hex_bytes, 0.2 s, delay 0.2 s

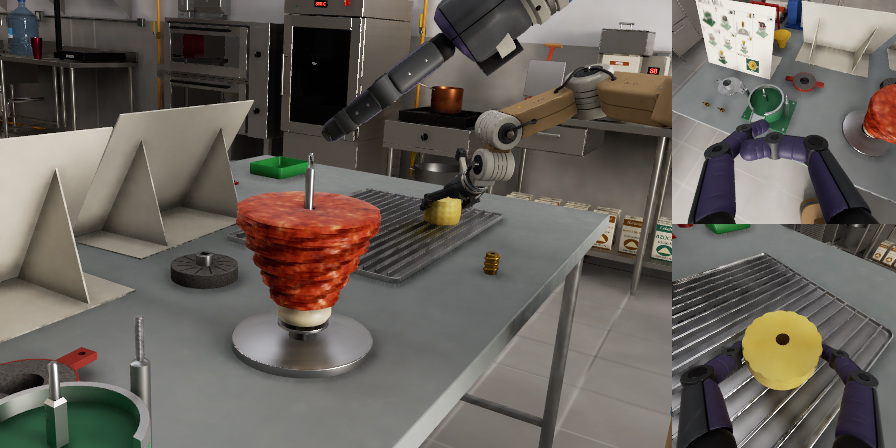R 274 373 1511, -23 57 79, 96 0 28, 79, tips 0 -50 146, 0 46 146. L 11 64 513, -74 66 12, 15 0 99, 0, tips 0 -29 105, 0 -25 146. Base. Camera 1267, 2 27 96, 100 -6 0

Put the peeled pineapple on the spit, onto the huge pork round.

8987DD78F8008008007DC8008008008008008008018047FF800800800FFF800800800800800800800800800
